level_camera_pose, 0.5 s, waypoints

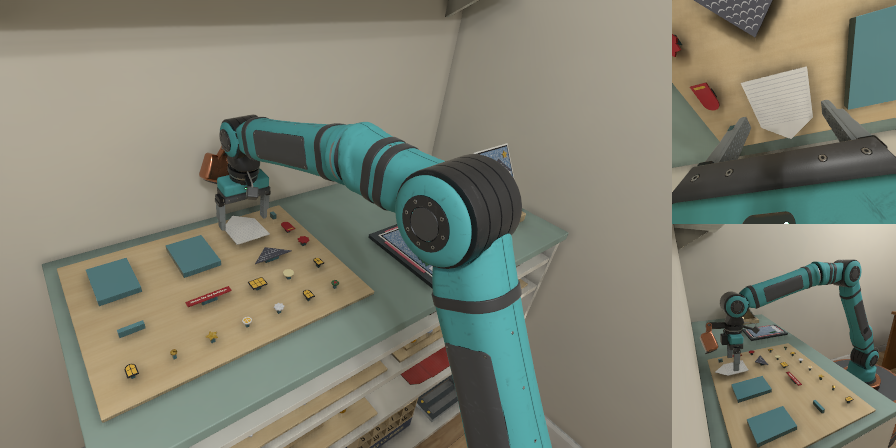R -184 580 880, -6 99 8, -81 0 -59, 100. Camera 1417, 4 55 83, 100 -8 0
R454645470494599508419500441100

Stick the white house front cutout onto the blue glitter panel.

R455651471
